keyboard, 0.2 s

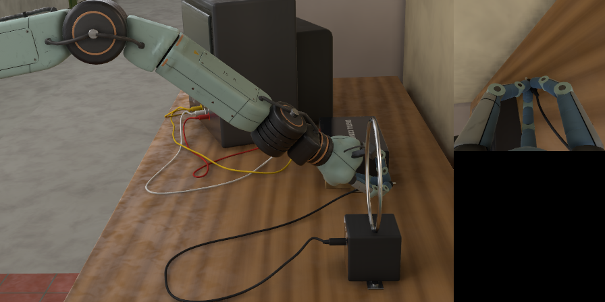R 265 520 1166, 79 55 27, -52 83 -19, 4, tips 0 -7 144, 11 4 145, -11 3 145. Base. Camera 569, -2 35 94, 100 6 0

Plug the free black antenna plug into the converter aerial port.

> r6 x4
